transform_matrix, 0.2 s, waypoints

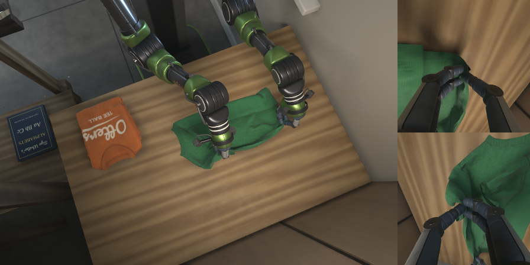R 686 -84 115, 24 -4 -97, -97 8 -24, 0, tips 0 -5 146, 12 7 147, -12 5 147. L 695 186 63, 23 -1 -97, 97 10 22, 0, tips 0 4 146, 12 -8 147, -12 -7 147. Base. Camera 754 -197 973, -18 8 -98, 44 90 0
right matrix: -0.084 -0.968 0.236 0.686 -0.996 0.076 -0.040 -0.084 0.020 -0.238 -0.971 0.115; gripper: 0.000; thumb: 0.000 -0.005 0.146; index: 0.012 0.007 0.147; middle: -0.012 0.005 0.147
left matrix: -0.098 0.969 0.226 0.695 0.994 0.104 -0.014 0.186 -0.037 0.223 -0.974 0.063; gripper: 0.000; thumb: 0.000 0.004 0.146; index: 0.012 -0.008 0.147; middle: -0.012 -0.007 0.147
base: 0.000 0.000 0.000

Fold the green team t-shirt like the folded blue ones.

right matrix: -0.111 -0.954 0.279 0.658 -0.994 0.101 -0.050 -0.083 0.020 -0.283 -0.959 0.114; thumb: 0.000 0.021 0.131; index: 0.012 -0.014 0.137; middle: -0.012 -0.013 0.137
left matrix: -0.097 0.960 0.263 0.684 0.994 0.104 -0.014 0.186 -0.041 0.260 -0.965 0.063; thumb: 0.000 -0.021 0.131; index: 0.012 0.012 0.137; middle: -0.012 0.013 0.137
